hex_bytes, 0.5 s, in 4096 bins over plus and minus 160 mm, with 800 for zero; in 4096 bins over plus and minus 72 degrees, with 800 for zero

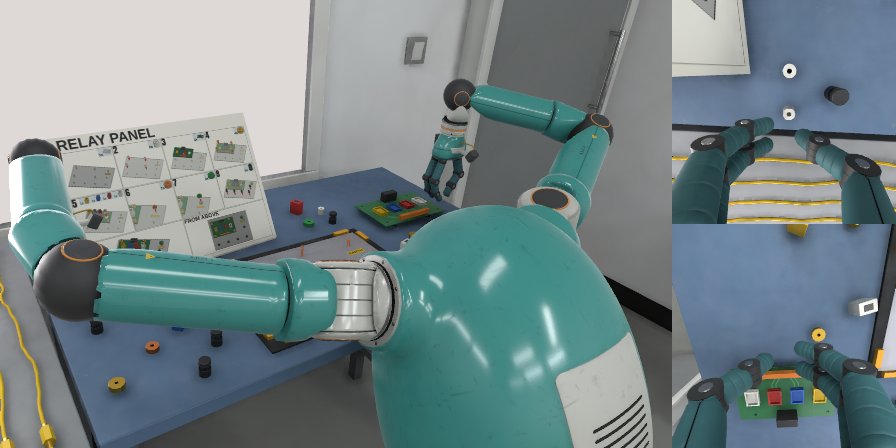R 296 505 1188, 0 100 -1, -82 -1 -58, 21, tips 0 -19 145, 12 19 147, -12 19 147. L -432 561 769, 0 100 1, 58 1 -81, 21, tips 0 20 145, 12 -18 146, -12 -18 146. Base. Camera 623, 4 46 89, 100 -8 0

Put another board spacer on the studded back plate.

800800800800800800D4F80080080080080080080080080087888094F800800800D54800800800800800800800800800808802800
